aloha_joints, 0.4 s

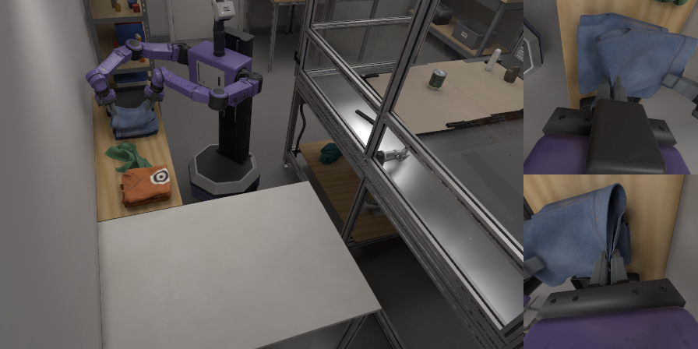R joints 109 34 67 58 81 117 -70, 604 -266 120, -17 13 -98, 77 -61 -21, 9. L joints 97 3 93 91 -75 -92 170, 468 -158 119, 34 -26 -90, 71 -56 43, 9. Torso joints 613. Base. Camera 1591 1199 1329, -62 -34 -70, -55 83 7
[1.691, 0.045, 1.624, 1.583, -1.318, -1.610, 2.960, 0.09, 1.903, 0.589, 1.176, 1.008, 1.406, 2.043, -1.222, 0.10, 0.613, 0.000, 0.000, 0.000]

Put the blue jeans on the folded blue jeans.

[1.669, 0.058, 1.592, 1.607, -1.358, -1.573, 2.965, 0.05, 1.868, 0.606, 1.193, 1.048, 1.405, 1.975, -1.165, 0.06, 0.613, 0.000, 0.000, 0.000]
